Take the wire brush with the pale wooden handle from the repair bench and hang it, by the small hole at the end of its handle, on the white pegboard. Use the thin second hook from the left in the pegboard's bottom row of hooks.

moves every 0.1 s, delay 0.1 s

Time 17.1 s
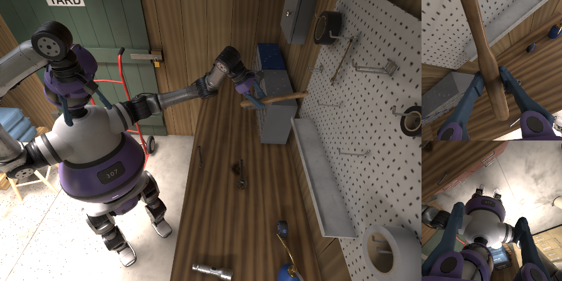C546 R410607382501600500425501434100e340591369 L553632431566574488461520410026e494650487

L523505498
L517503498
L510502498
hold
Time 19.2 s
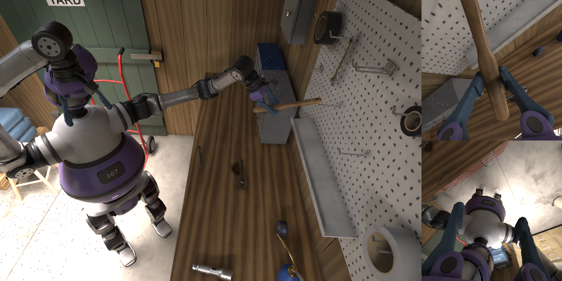C546 R410607382501600500425501434100e340591369 L563640431567573488461520410026e494654488

hold
L501501499501501501500
L503504499
L504506499500500499500
L505508500500500497500
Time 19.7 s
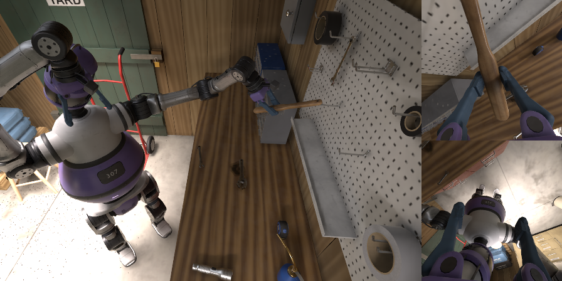C546 R410607382501600500425501434100e340591369 L565642431567574488461521410026e494654488

L507510500500500494500
L510512499499500490500
L511512499499500488500
L512512500499500488500
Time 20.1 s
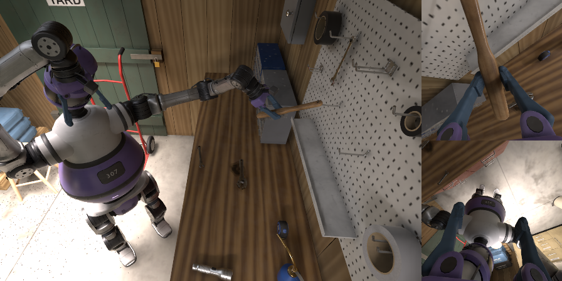C546 R410607382501600500425501434100e340591369 L569647431576564488464525410026e494659493

L513511499499500488500
L513511499499500488500
L513509499499501488500
L513508499500501488500
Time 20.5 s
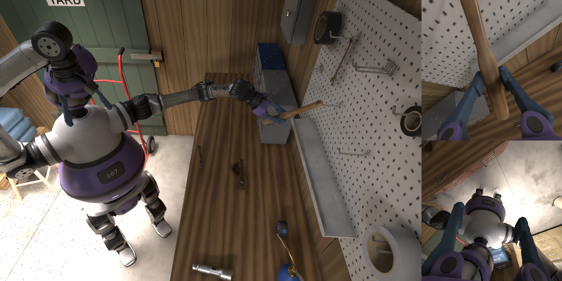C546 R410607382501600500425501434100e340591369 L575652430586548487469530410026e492664499

L513508499500500489500
L512507499499500490500
L516509498500500490500
L519511497500499491500
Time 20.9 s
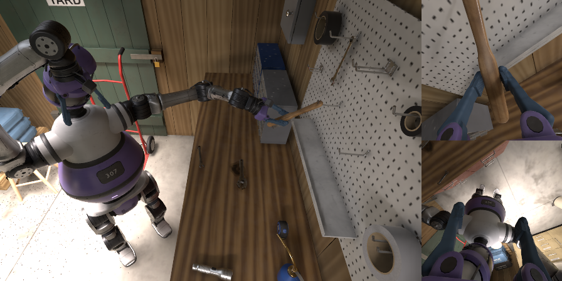C546 R408607382501600500425501434100e340591369 L579653431594531486475533409026e491666502

L519512494499499493500
L518512491497498494500
L513512486494497496500
L504508483491496497500
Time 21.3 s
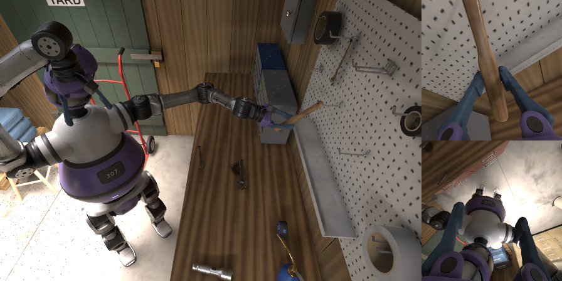C546 R410608382500600500425500434100e340591369 L584657427597522487481529406026e492669500

L499506481488495498500e506503483
L499505479487495499500e506501481
L500504479487495499500
L500503481488495499500
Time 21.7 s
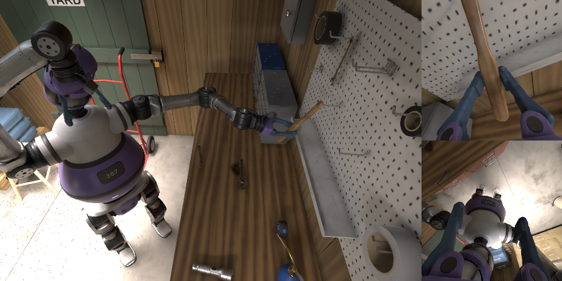C546 R410607382501600500425501434100e340591369 L584659419598517491489510401025e494670492

L500501486491497500500
L500500491495498500500
L500500496498499500500
hold
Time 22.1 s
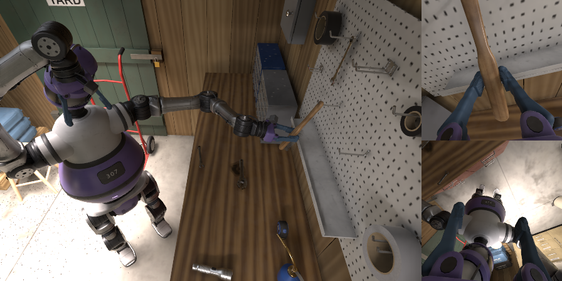C546 R410607382501600500425501434100e340591369 L585660414598516493493500400025e496671487

hold
L499500500500500500524
hold
L500500500
hold
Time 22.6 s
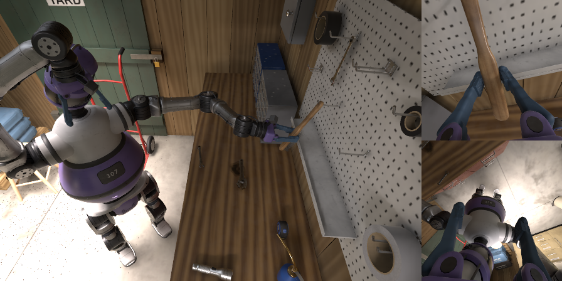C546 R410607382501600500425501434100e340591369 L584660414598516493493500400047e496671487

hold
hold
L499500500501500500540
L493499501501500500540
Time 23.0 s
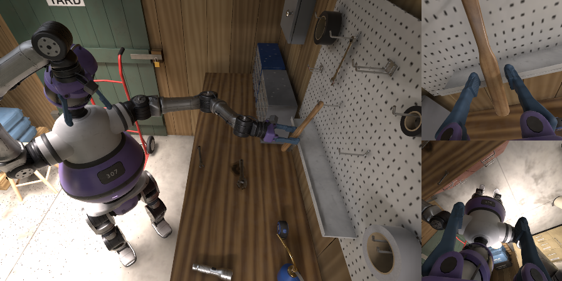C546 R410607382501600500425501434100e340591369 L584660414598516493493501400064e496671487

L484497501500500500536
L471494502
L460493504
L456492504
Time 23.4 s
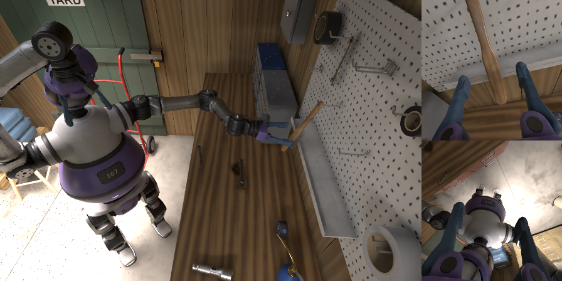C546 R410607382501600500425501434100e340591369 L570657415598516493493501400100e494671492

L458492503
L467494502
L478496502
L490498501
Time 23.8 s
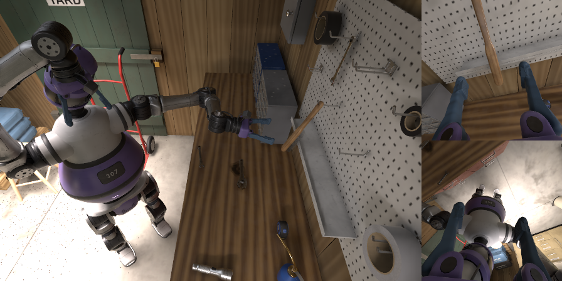C546 R410607382501600500425501434100e340591369 L557655416598516493493501400100e493671496

hold
hold
L500499500
hold
hold
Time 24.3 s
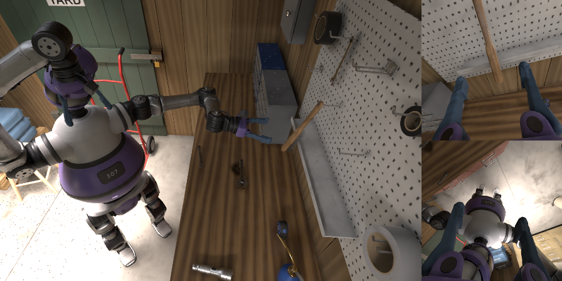C546 R410607382501600500425501434100e340591369 L557655416598516493493501400100e494670496

hold
hold
hold
hold
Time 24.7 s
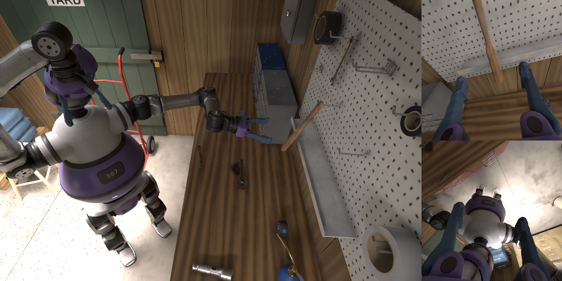C546 R410607382501600500425501434100e340591369 L557655416598516493493501400100e494670496

hold
hold
hold
hold
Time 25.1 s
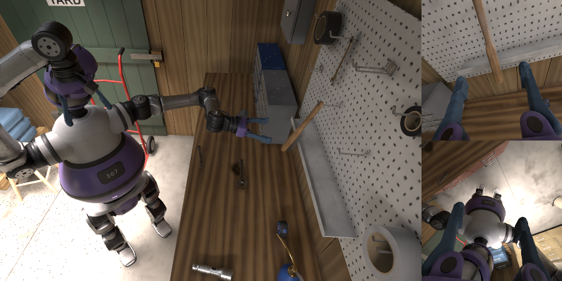C546 R410607382501600500425501434100e340591369 L557655416598516493493501400100e494670496

done
